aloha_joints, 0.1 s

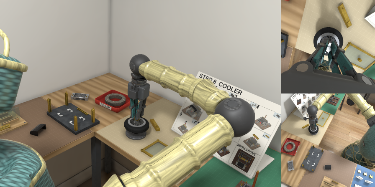R joints 121 46 68 102 111 87 -109, 732 -212 111, 0 0 -100, -33 -94 0, 13. Torso joints 422. Camera -397 -453 820, 87 18 -47, 23 -97 6
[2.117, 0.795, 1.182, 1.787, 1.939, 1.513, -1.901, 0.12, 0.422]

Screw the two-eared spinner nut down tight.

[2.147, 0.787, 1.144, 1.790, 1.949, 1.489, -1.461, 0.00, 0.422]
